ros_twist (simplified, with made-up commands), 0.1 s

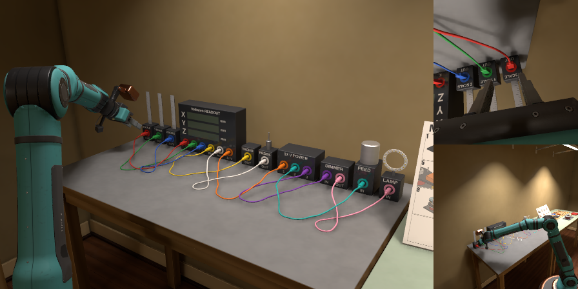R 579 719 94, 72 26 -65, -34 94 0, 47. Camera 23 -783 561, 50 80 -34, 84 -54 -3

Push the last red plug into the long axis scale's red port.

twist: {linear: {x: -0.179, y: -0.171, z: 0.143}, angular: {x: -0.08, y: 0.16, z: -0.06}}
gripper: {position: 0.060}
